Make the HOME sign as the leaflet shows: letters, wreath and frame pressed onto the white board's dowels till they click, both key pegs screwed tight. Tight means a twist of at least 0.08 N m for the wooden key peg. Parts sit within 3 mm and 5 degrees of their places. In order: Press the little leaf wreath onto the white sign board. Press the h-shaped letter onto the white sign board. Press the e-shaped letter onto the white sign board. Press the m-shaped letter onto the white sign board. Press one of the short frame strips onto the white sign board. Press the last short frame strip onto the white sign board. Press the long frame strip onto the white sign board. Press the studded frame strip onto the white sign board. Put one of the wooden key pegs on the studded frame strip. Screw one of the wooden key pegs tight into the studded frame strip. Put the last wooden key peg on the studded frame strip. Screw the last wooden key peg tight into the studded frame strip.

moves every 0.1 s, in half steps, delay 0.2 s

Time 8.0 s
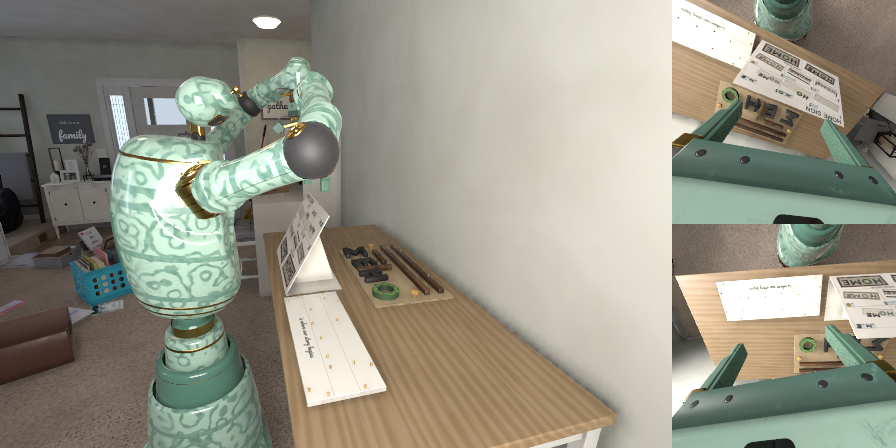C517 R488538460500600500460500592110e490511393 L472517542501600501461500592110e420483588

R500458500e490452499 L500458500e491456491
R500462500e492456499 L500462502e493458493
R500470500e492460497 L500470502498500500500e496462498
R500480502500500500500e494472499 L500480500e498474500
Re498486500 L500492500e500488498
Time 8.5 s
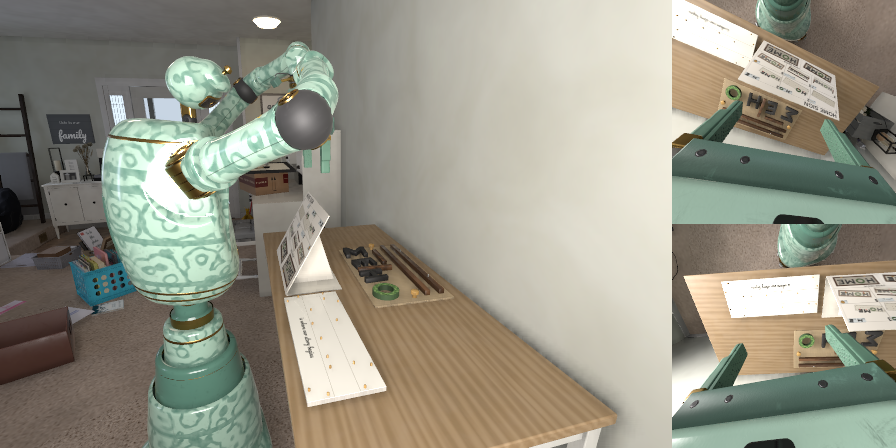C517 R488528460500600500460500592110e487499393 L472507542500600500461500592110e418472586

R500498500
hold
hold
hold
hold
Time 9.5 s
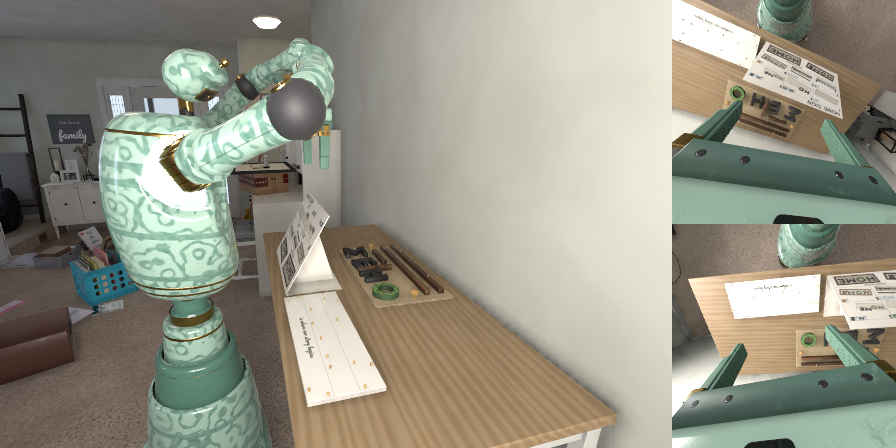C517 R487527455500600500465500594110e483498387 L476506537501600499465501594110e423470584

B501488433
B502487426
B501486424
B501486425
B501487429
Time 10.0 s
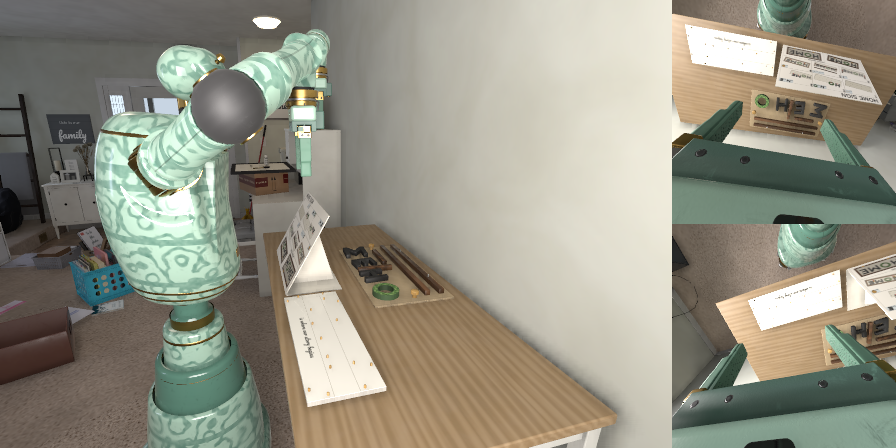C517 R480527426500600500489500599110e460498361 L489506509500600499489501599110e449470567

B501488437
L497500504500500500500 B501490448
B501493461
B501496476
L501498504500500500500 B501498488
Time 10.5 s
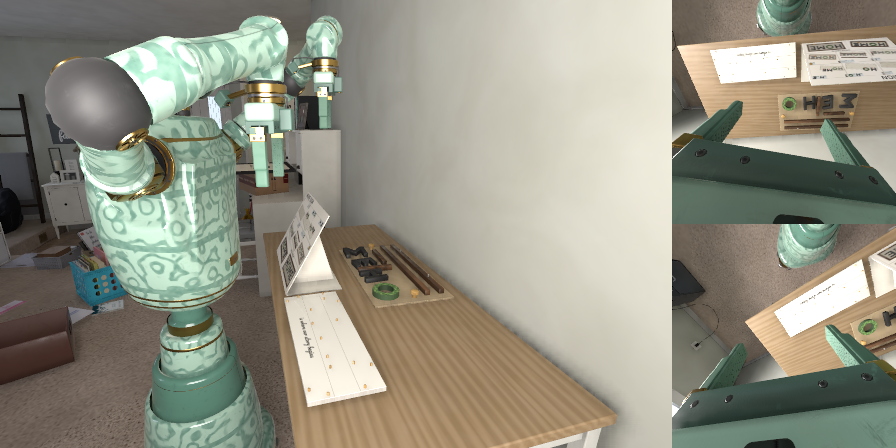C517 R469528402500600500509500600110e435498344 L494506482500600500510500600110e467470547

B501498489
B502497478
B504495463
B506492449
B507491438
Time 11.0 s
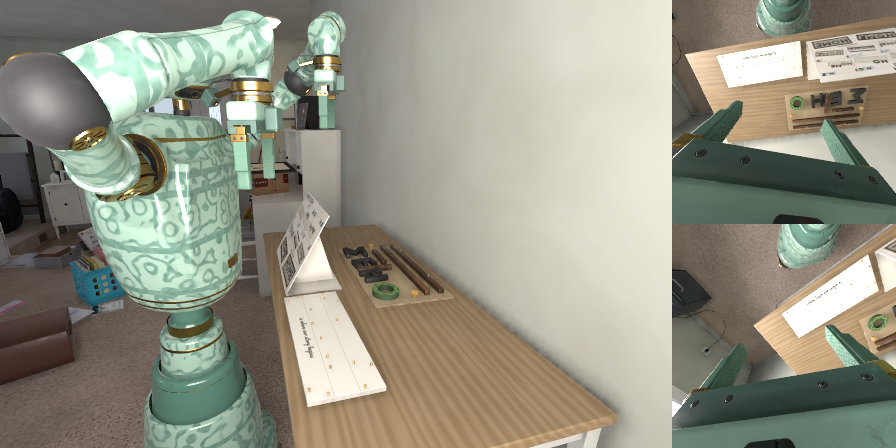C517 R464527396500600500517500599110e426498339 L496506473500600500518500598110e474470539

B508490430
B508489426
B508488424
B508489425
B507490430
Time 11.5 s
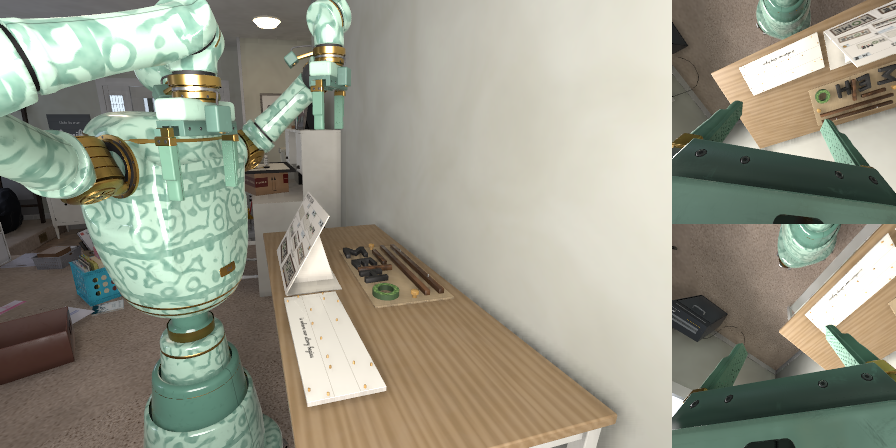C517 R446527374500600500541500591110e396498329 L496506441500600500541500591110e491470511

B507491439
B506492450
B504494463
B502497478
hold
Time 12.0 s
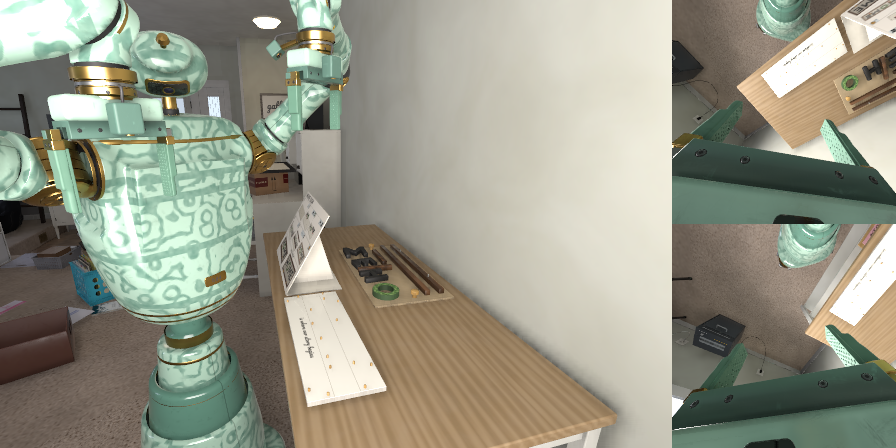C517 R428528360500600500559500581110e369498327 L490506415500600500559500581110e500470486

hold
hold
hold
hold
hold
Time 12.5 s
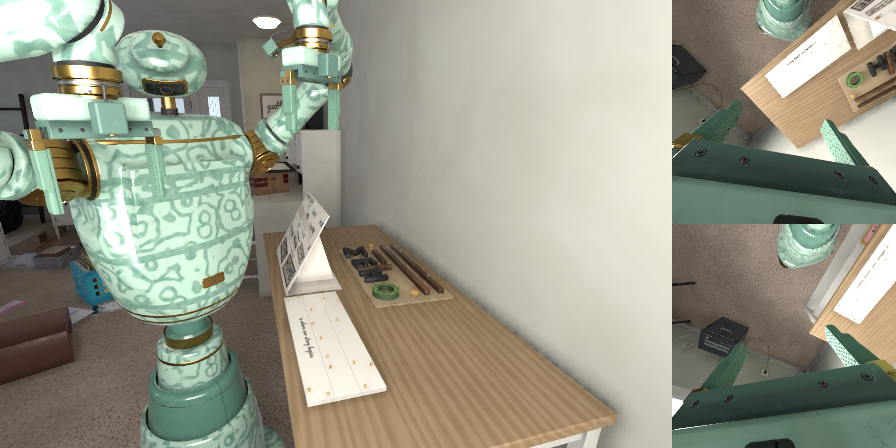C517 R426527360500600500560500580110e367498327 L490506414500600500560500580110e500470484

hold
hold
hold
hold
E511500
E534499
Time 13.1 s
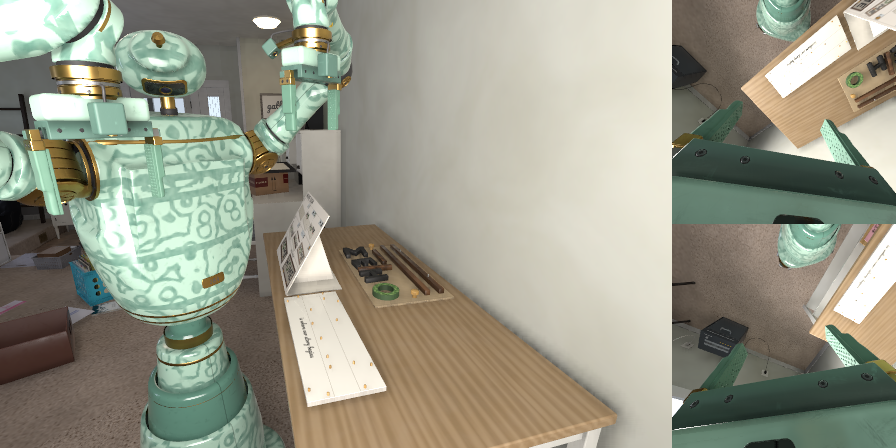C517 R426527359500600500560500580110e367498327 L489506414500600500560500580110e500470484

E566497
E599496
E627495
E647494
E658494
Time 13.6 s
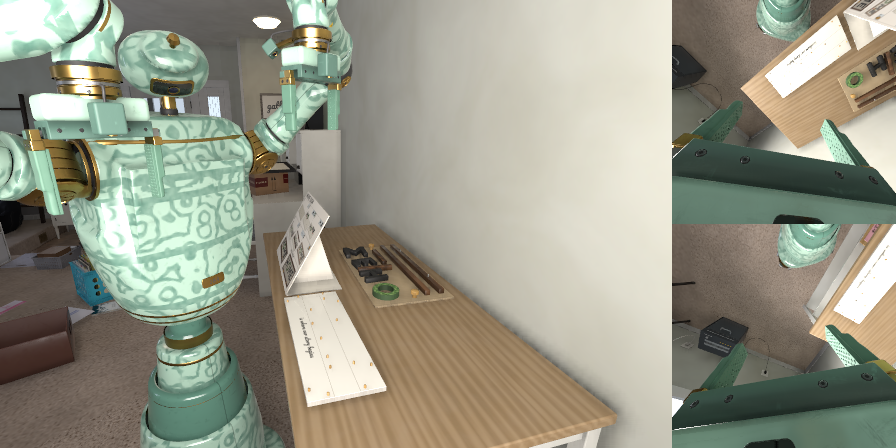C517 R426527360500600500560500580110e367498327 L489506414500600500560500580110e500470484

E658494
E648495
E628495
E599496
E564497
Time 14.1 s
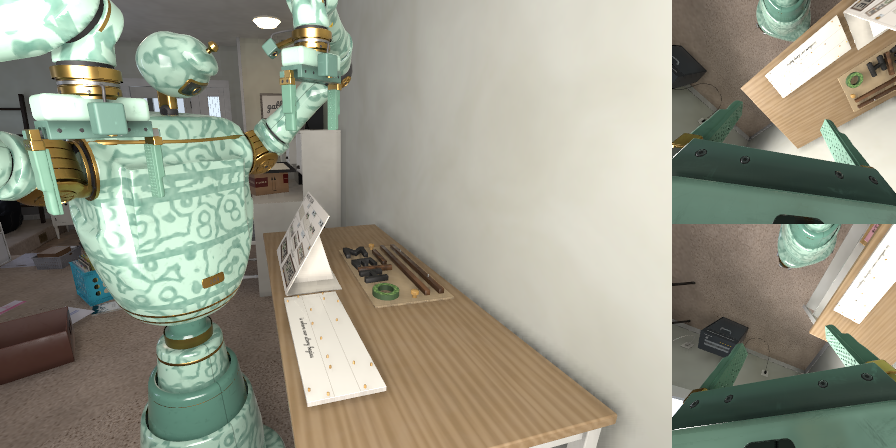C517 R426527360500600500560500580110e367498327 L490506414500600500560500580110e500470484

hold
hold
hold
hold
hold
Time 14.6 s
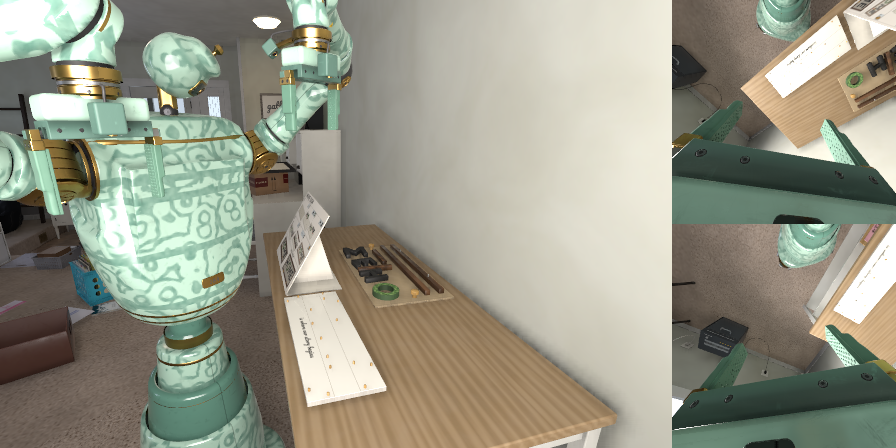C517 R426527360500600500560500580110e367498327 L489506414500600500560500580110e500470484

hold
L504510511500492500491
L511524523500480500500
L526548542500462500500
L538568561500444500500
L545584575500432500500
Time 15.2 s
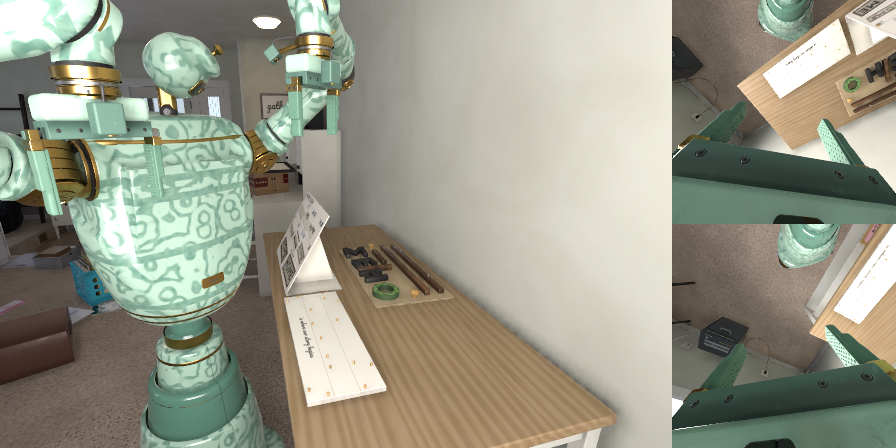C517 R426527359500600500560500580110e367498327 L492511418500600500548500588101e504473489

L546592582500428500500
L545594584502424500500
L546592582502424500500
L548592582502424500500
L547594584500424500500
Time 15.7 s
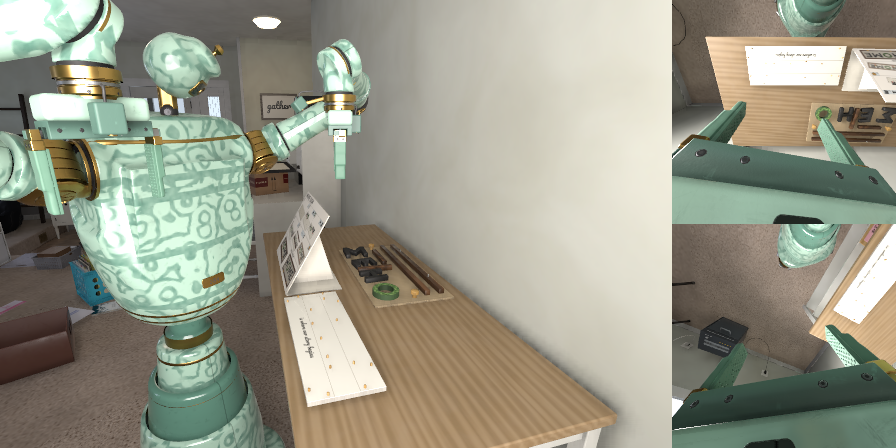C517 R426527360500600500560500580110e367498327 L504534439500600500485500599101e514490511

L547594584500424500500
L548592582502424498500
L548592582502424498500
L546594582500424500500
L545594584500426500500
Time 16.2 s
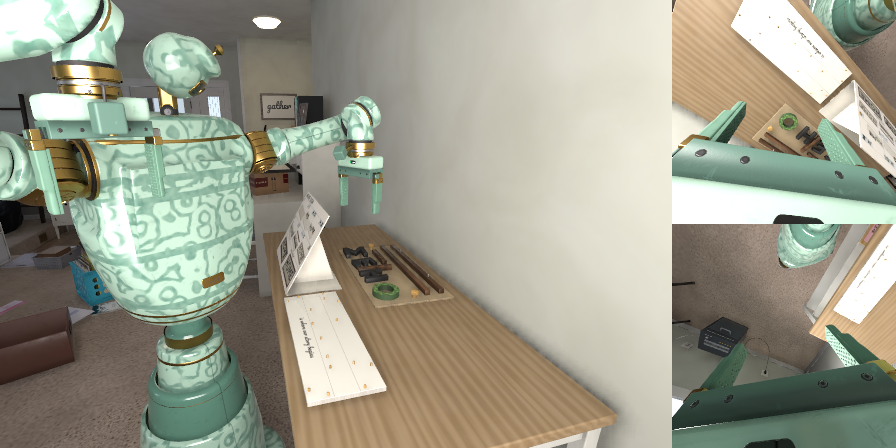C517 R426527360500600500560500580110e367498327 L517559460500600500426500567101e512507533

L547592584502426498500
L548592582502424498500
L549594582500424498500
L549594582500424498500
L548592582500426498500
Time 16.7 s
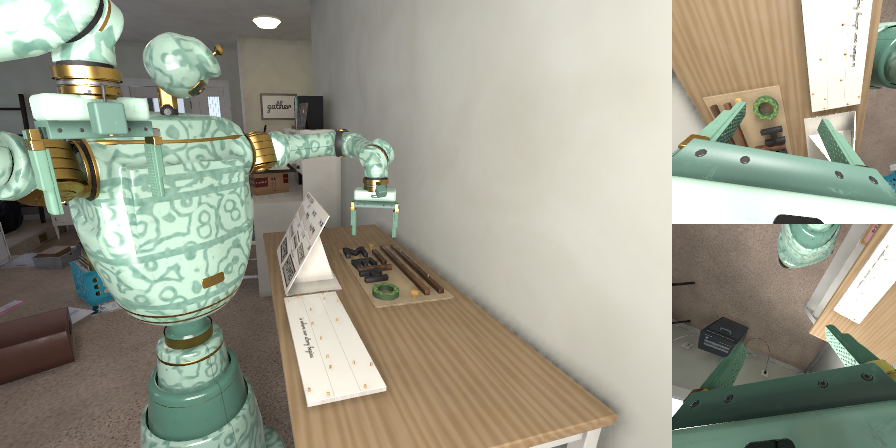C517 R426527360500600500560500580110e367498327 L530584481499600500400499505101e504521549

L543582573500434498500
L538570561500444498500
L526554540500460498500
L516540522500478498500
L507524508
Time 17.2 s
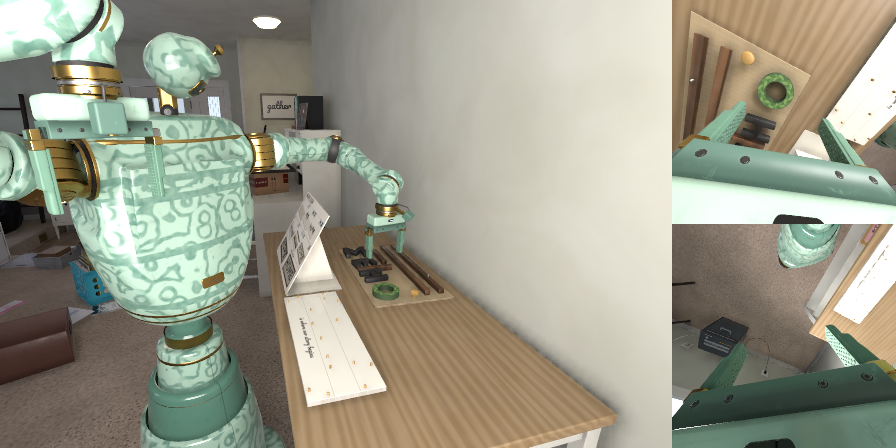C517 R426527360500600500560500580110e367498327 L540604499500600500412500452101e499525554

L502510500
L500502498500500500500
hold
hold
hold
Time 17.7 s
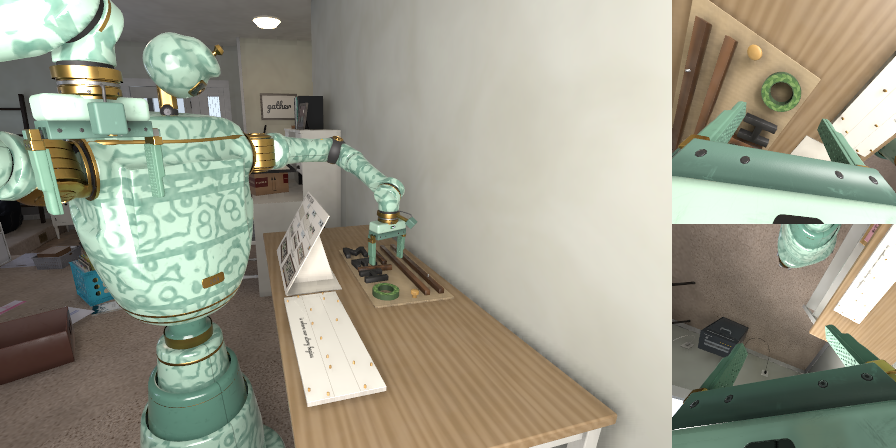C517 R426527360500600500560500580110e367498327 L541608499500600500414500449101e500525553

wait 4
L500514502
L500536502
L501566504
L503588505500498500500e527510469
L503594507
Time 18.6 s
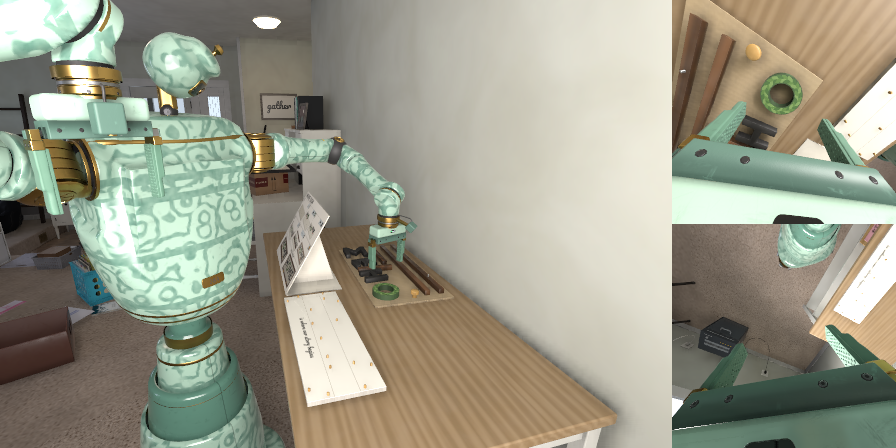C517 R426527360500600500560500580110e367498327 L541615500500600500414500449101e502526551

L503586505
L499568504
L500546502
L500524502
hold
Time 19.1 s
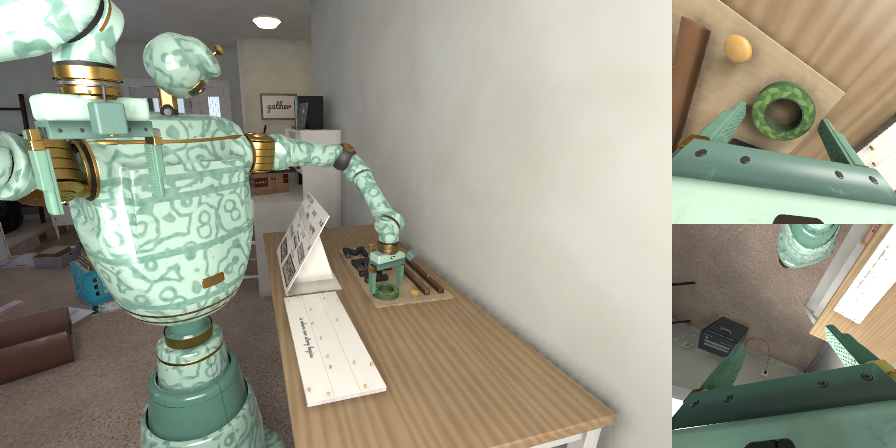C517 R426527360500600500560500580110e367498327 L542635500499600500415499448101e508531543

L498502500
L498500500
hold
L500500500500500500472
hold
hold
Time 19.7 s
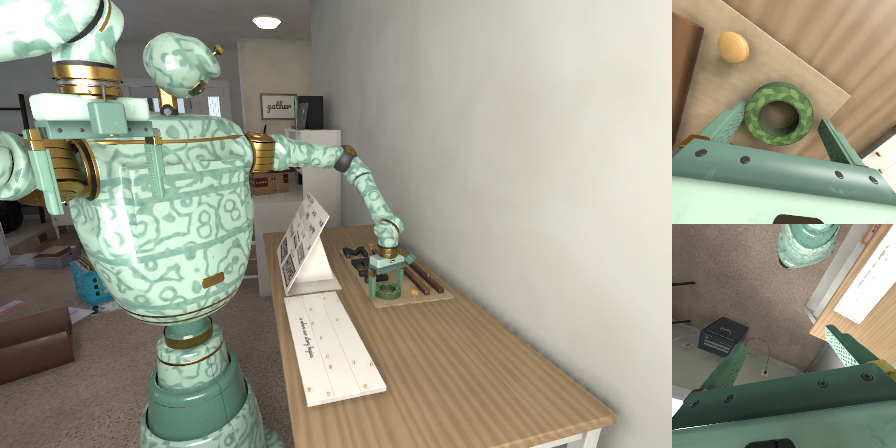C517 R426527360500600500560500580110e367498327 L542636501500600500415500448098e508532542

hold
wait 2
L498480500
L495460497
L476444480500504498500
L452442457500508500500
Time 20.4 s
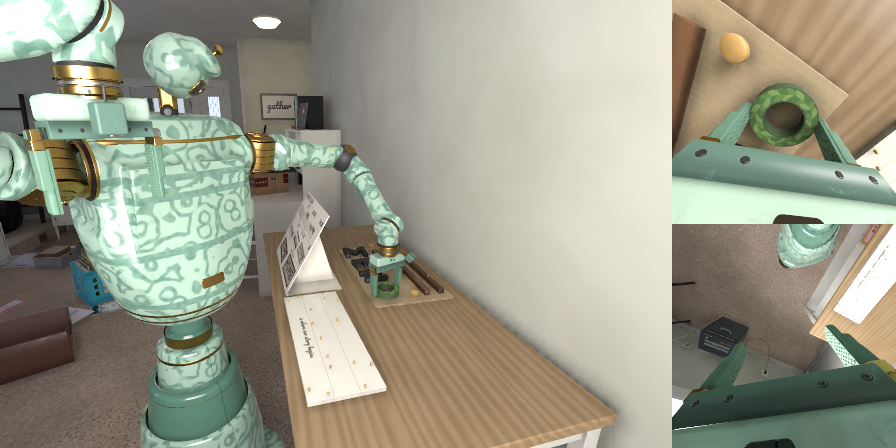C517 R426527360500600500560500580110e367498327 L542632500500600500415500448087e507530544

L427460433500512500500
L410486417500516500500
L399502410500518502500e530506457
L397504408500520502500e537510443
L399502410500518500500e542510429
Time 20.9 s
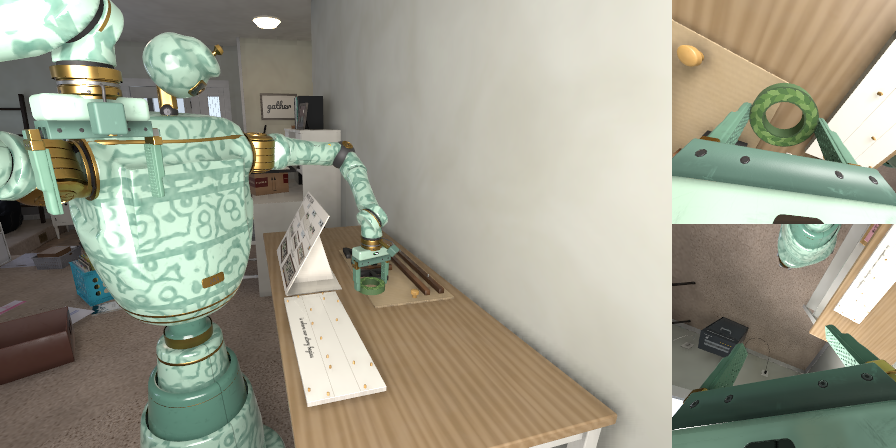C517 R426527360500600500560500580110e367498327 L522625483501600500409501458087e508529542

L400502413498518500500
L409502419498516502500
L418502427500514502500
L438506446500512502500
L459512464
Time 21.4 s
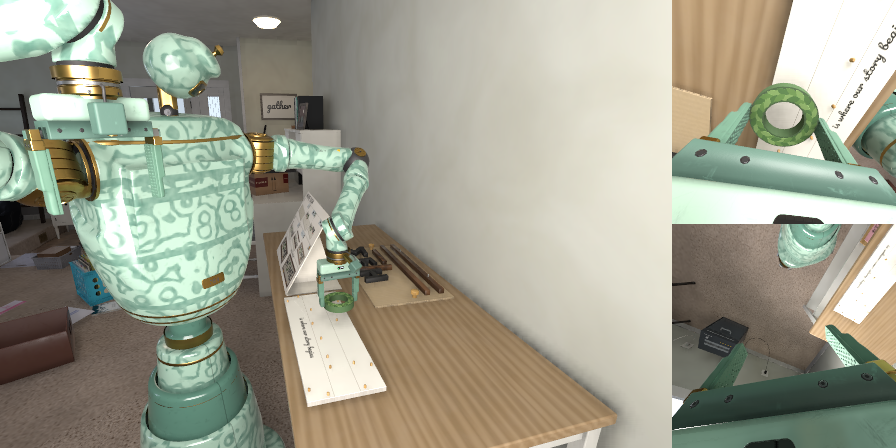C517 R426527360500600500560500580110e368498327 L498626462500600500404501472087e518534522

L481512484498504500500
L495510495
L500506500
L500504500
hold
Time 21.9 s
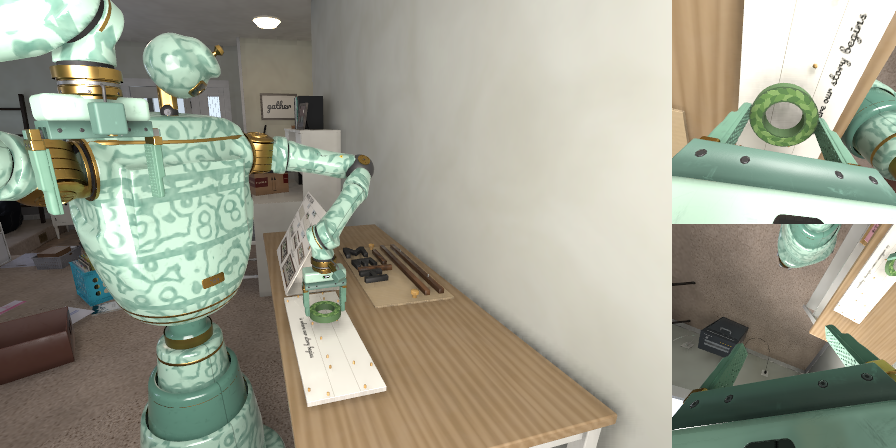C517 R426527360500600500560500580110e368498327 L493628457500600500403500476087e519538515

hold
L500500502
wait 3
L498510502
L497520505
L497522505
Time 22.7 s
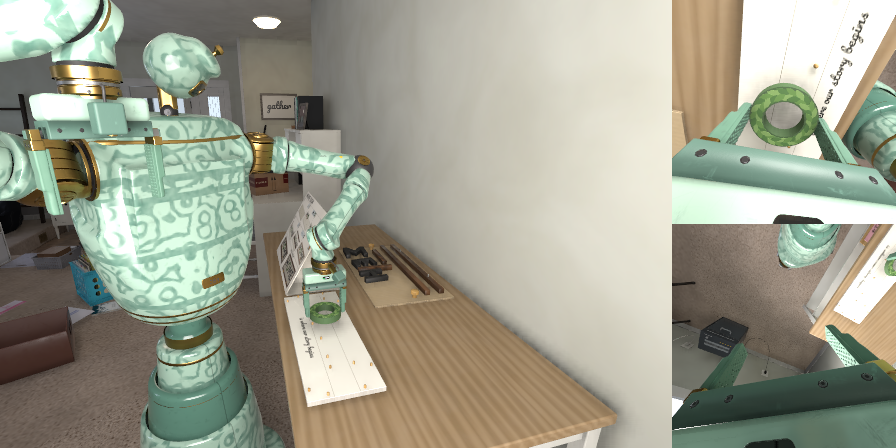C517 R426527360500600500560500580110e367498327 L492629457500600500403500476087e519538515

L500516502
L500514500
L500514500
L500514502
L500512502
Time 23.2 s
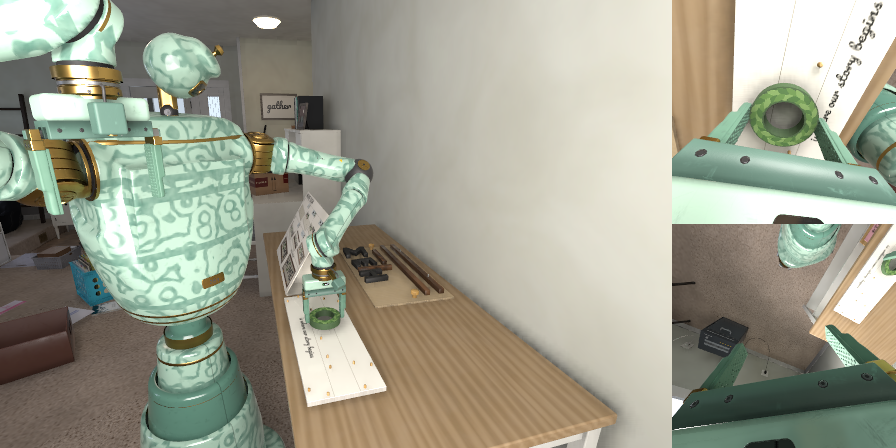C517 R426527360500600500560500580110e367498327 L492634458500600500403500476087e518541514

L500516502500500500500
L500520502
L500520502
hold
hold
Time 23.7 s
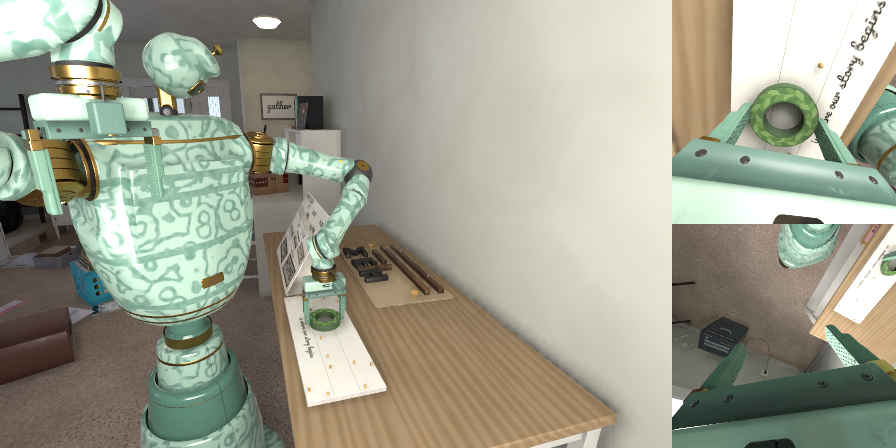C517 R426527360500600500560500580110e368498327 L492635458500600500403500476087e518541514

L500510502e502500492
L500502500
L502500490
L505498477
L508498465
L511498461
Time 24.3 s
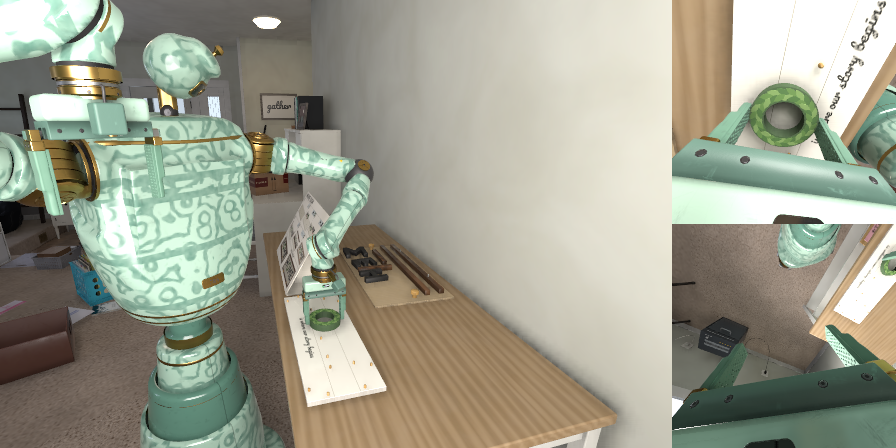C517 R426527360500600500560500580110e368498327 L492635457500600500403500476087e519541511

L510498463
L506498471
L504498482
hold
hold
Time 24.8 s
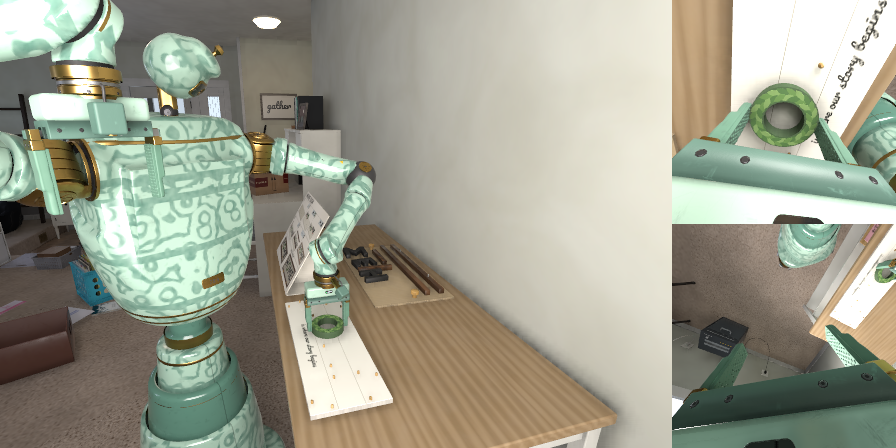C517 R426527360500600500560500580110e368498327 L494635448500600500403500476087e520542505

hold
L500498500498500500510
L500498500498500500507
hold
hold
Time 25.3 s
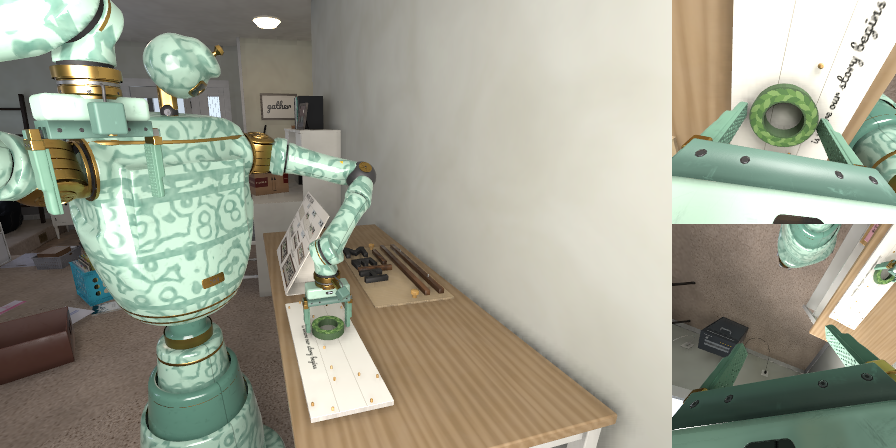C517 R426527360500600500560500580110e367498327 L495634448500600500403500476094e520541505

L498488502
L498470502
L508456518
L524450548
L539460582500498502460
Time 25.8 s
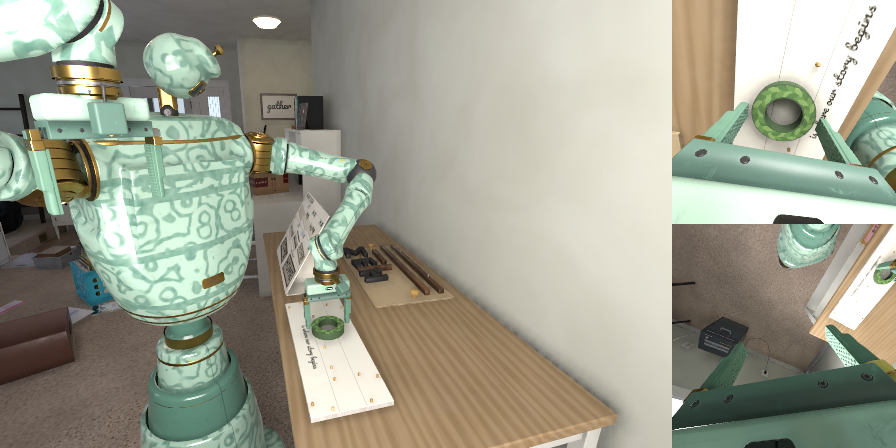C517 R426527359500600500560500580110e367498327 L495629449500600499403500476094e520538508

L549480605500498502460
L554496618502498500460
L557500621502498500468
L557500623
L557500623
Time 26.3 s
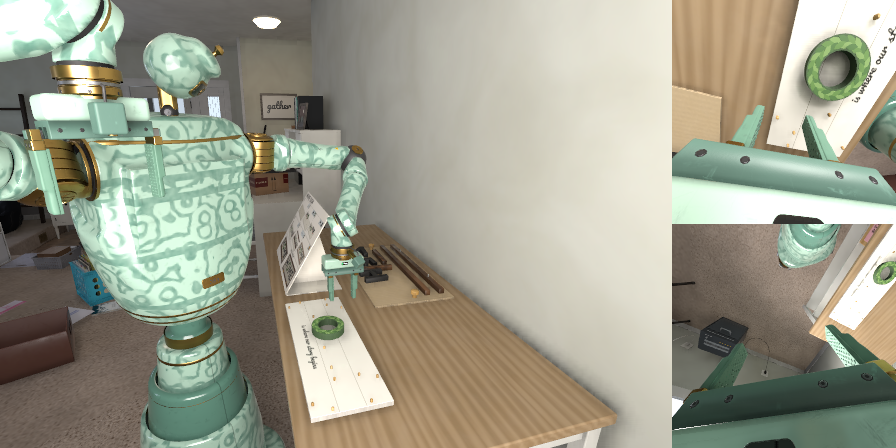C517 R426527360500600500560500580110e367498327 L508624475500600499403499475042e511530537

L557502623
L557502621502498500500
L557500621
L557500621
L555500614500498498500
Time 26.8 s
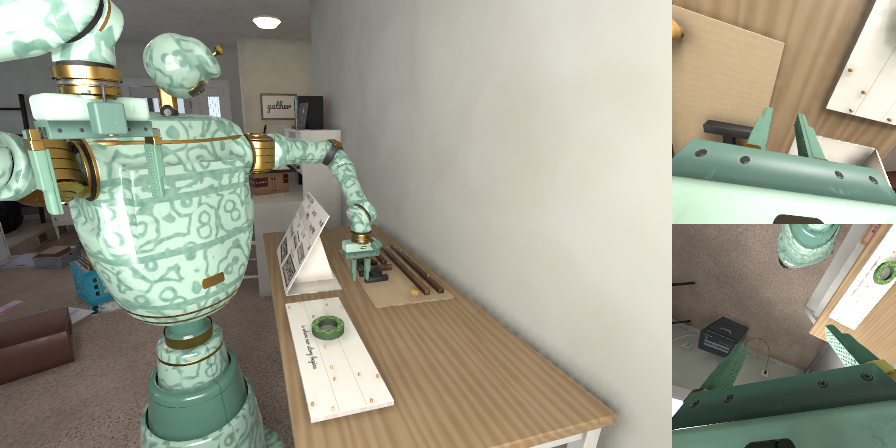C517 R426527360500600500560500580110e367498327 L523624507499600499404499473032e494527559

L549500603
L538504578
L523512552
L513516525
L506512510
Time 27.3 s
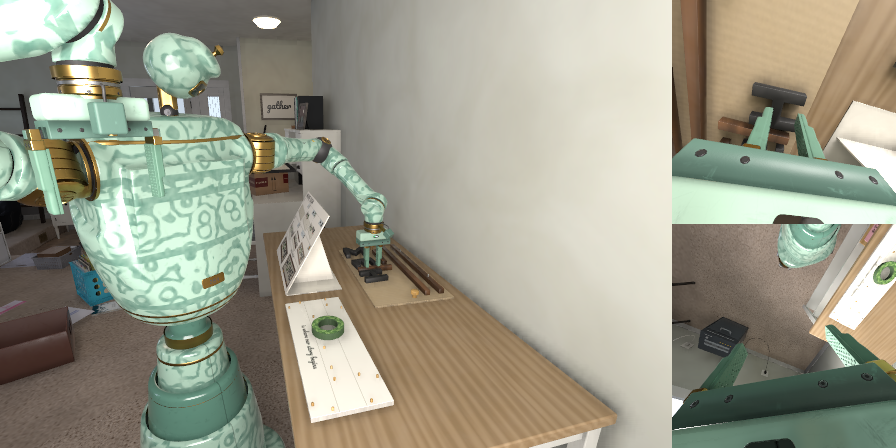C517 R426527360500600500560500580110e367498327 L535626530500600499404500472032e487526564

hold
L498502500
hold
hold
hold
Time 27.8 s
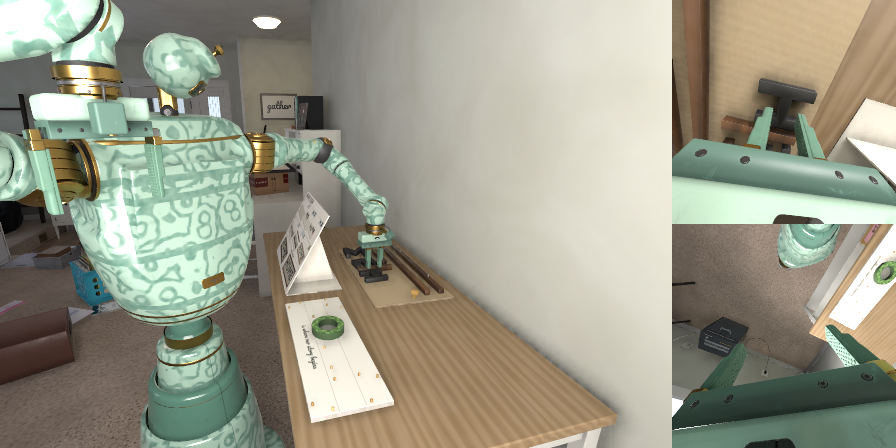C517 R426527360500600500560500580110e368498327 L535627531500600499404500473032e488526563

L500516502
L500534502
L500542500502498500500
L500538500
L498524500500500500500
hold
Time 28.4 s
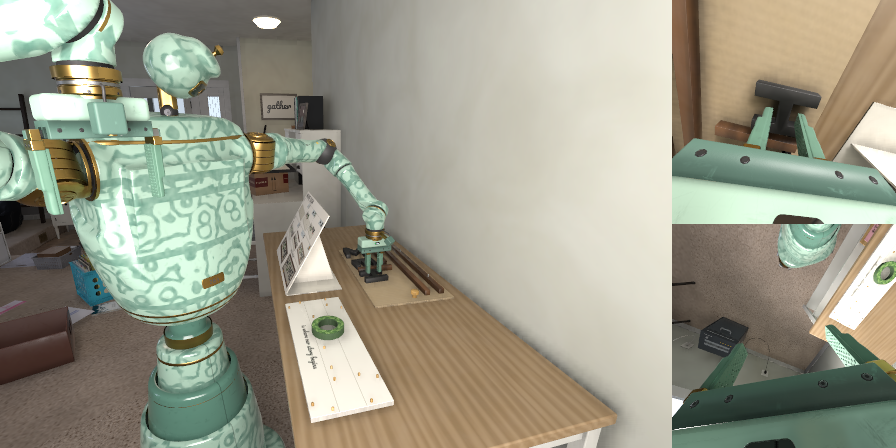C517 R426527360500600500560500580110e368498327 L535634531500600500404500472032e493528559

hold
L500498500500500500468
L500500500
hold
hold
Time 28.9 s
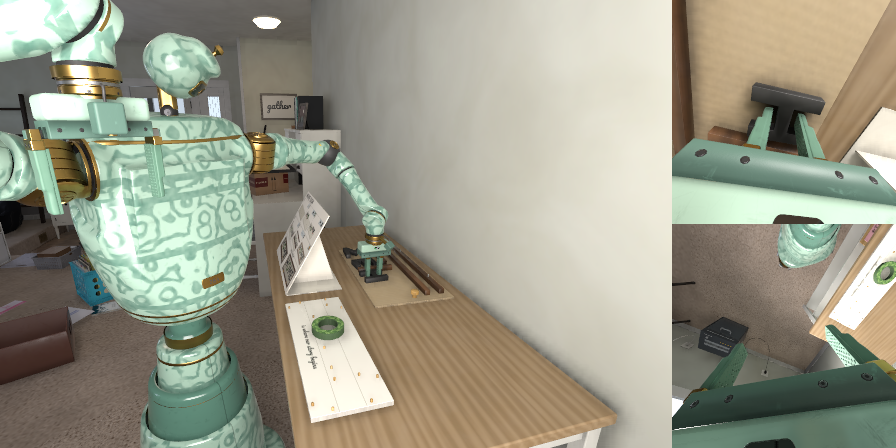C517 R426527360500600500560500580110e367498327 L535636531500600500404500472019e494528559

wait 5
L498502500
hold
hold
L498482500
L501462496
L507444469
L513442433
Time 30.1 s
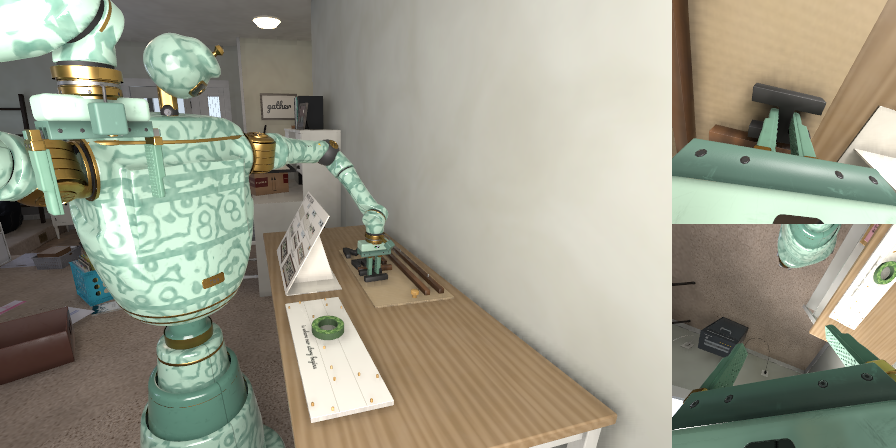C517 R426527360500600500560500580110e368498327 L535633531500600500404500472017e491527560

L504462398500502500500
L486488378
L450502383500502500500
L418502396500502500500
L397502410
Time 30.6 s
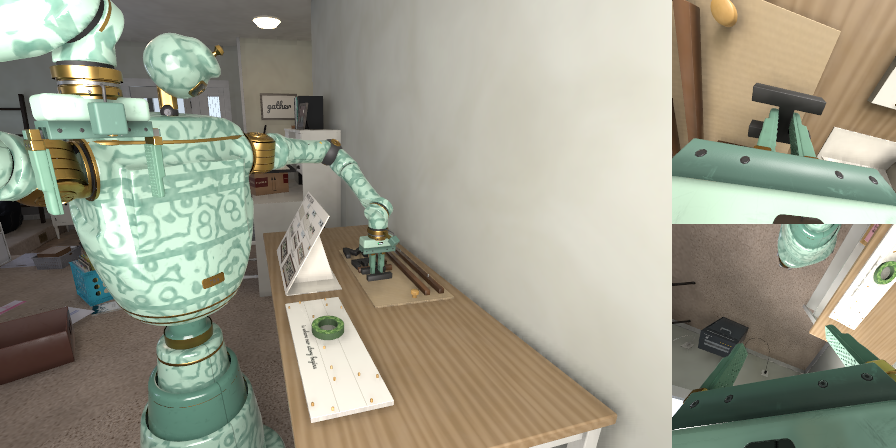C517 R426527359500600500560500580110e368498327 L532625506500600500404500473017e498528555

L392502415498502500500
L389502416e537514455
L391502419500502502500e543520442
L398500424e545524434
L406504432500502502500
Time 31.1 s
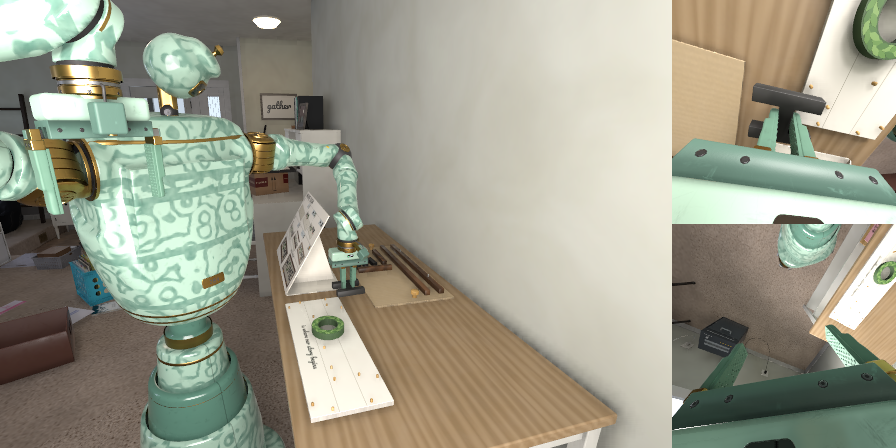C517 R426527360500600500560500580110e368498327 L505626484500600500403501475017e506532545

L432506448
L454512467
L477512485
L493510496
L500506500
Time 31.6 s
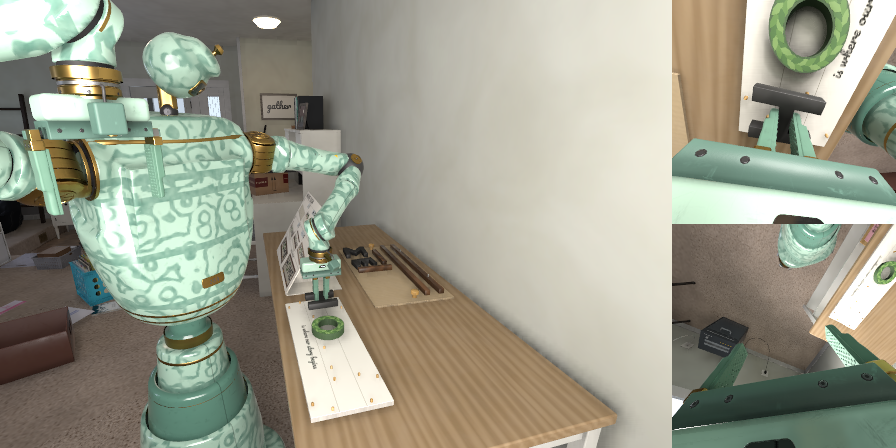C517 R426527360500600500560500580110e367498327 L488628473500600500403500476017e513539532

hold
L500502500
hold
hold
hold
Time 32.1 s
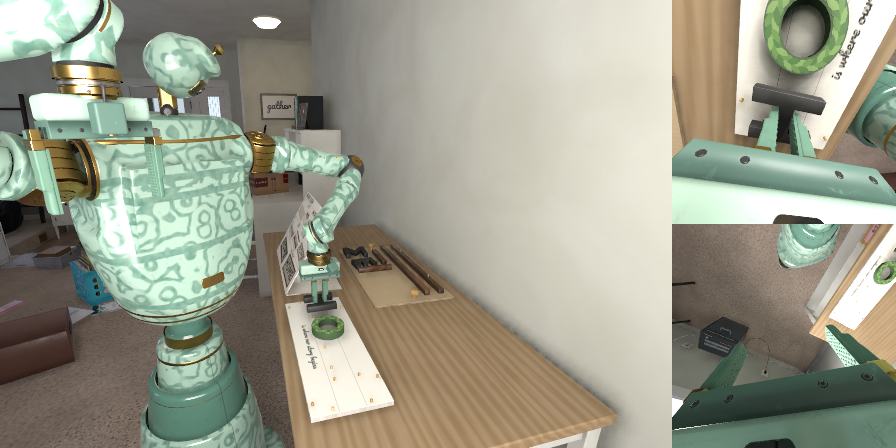C517 R426527360500600500560500580110e367498327 L488630472499600500403500476017e513539531

L500508500
L500516500
L500518500
L500516500
L500514500498502498500
L500514500
